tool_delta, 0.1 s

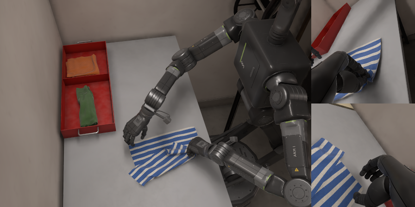R -79 1162 701, -5 100 -4, -76 -7 -65, 40, tips 15 19 124, 21 74 125, 4 75 125, -12 75 122, -28 77 109. L 191 1213 672, -8 99 9, 62 12 -78, 0, tips 14 -51 121, 23 -56 127, 2 -51 126, -13 -47 121, -28 -49 109. Base. Camera 1234, 0 79 62, 100 0 0

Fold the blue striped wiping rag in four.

R500500500t500499500i500500500r499499501l500500500 L501499500500500500500t506469480i495530486m503513492l500500500 B500500500
